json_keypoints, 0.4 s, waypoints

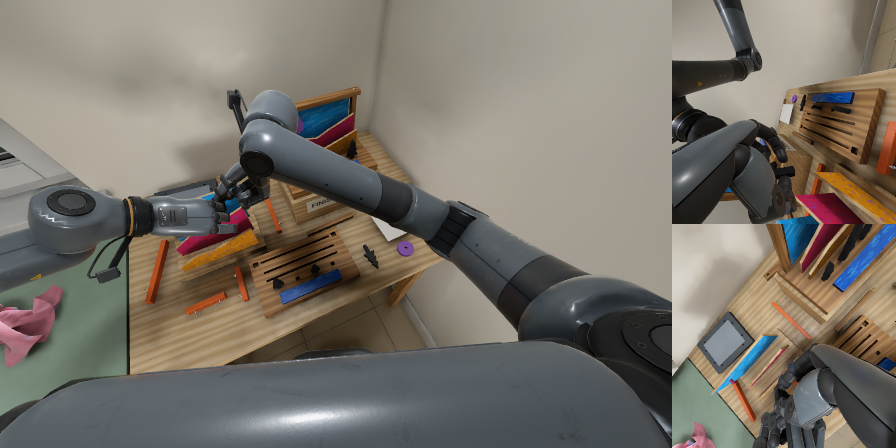R 455 206 238, -27 86 -43, 36 -32 -88, 0, tips 15 37 123, 24 55 124, 6 45 64, -14 42 57. L 420 226 194, 53 -7 -84, 2 100 -6, 8, tips 17 -29 108, 25 -63 109, 6 -44 70, -13 -42 61. Base. Head -4 57. Camera 119 -5 639, 54 -4 -84, -8 -100 0
{"right": {"points": [487.3, 102.4, 289.1, 451.4, 209.3, 246.8, 458.7, 202.9, 229.3], "thumb": [14.8, 37.2, 122.6], "index": [24.2, 55.4, 124.3], "middle": [5.6, 44.8, 63.7], "ring": [-13.5, 42.4, 56.6]}, "left": {"points": [356.2, 233.6, 295.2, 420.6, 239.6, 193.2, 419.9, 211.6, 195.0], "thumb": [17.3, -29.0, 107.9], "index": [25.5, -63.5, 109.1], "middle": [5.6, -43.6, 70.2], "ring": [-13.4, -41.9, 61.3]}, "base": [0.0, 0.0, 0.000], "head": [-0.076, 1.003]}

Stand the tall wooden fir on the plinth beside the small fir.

{"right": {"points": [487.1, 102.3, 289.3, 451.2, 209.1, 247.0, 458.5, 202.8, 229.5], "thumb": [20.8, 57.2, 114.6], "index": [22.8, 36.8, 115.3], "middle": [5.6, 44.9, 63.7], "ring": [-13.4, 42.5, 56.5]}, "left": {"points": [343.1, 237.7, 317.3, 407.4, 243.2, 215.1, 407.2, 214.8, 217.4], "thumb": [17.4, -29.2, 107.9], "index": [25.8, -64.1, 109.8], "middle": [5.6, -43.6, 74.8], "ring": [-13.3, -40.5, 66.6]}}
